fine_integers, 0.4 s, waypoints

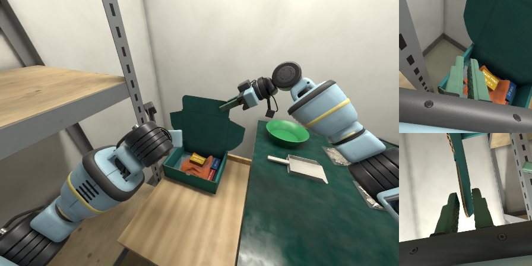R 689 -169 289, 41 70 -58, -87 49 -1, 20. L 625 41 220, 83 -7 -55, -8 -100 1, 8. Base. Head -8 36. Camera 217 -12 525, 80 -11 -59, -14 -99 0
68864,-16925,28922,-11419,19420,5709,1975,62455,4111,22042,27263,-1078,14660,792,0,0,0,-1371,6300

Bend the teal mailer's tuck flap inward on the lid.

69368,-16172,28271,-11328,19459,5667,1525,62460,4115,22041,27260,-1079,14660,896,16,4,4,-1366,6302
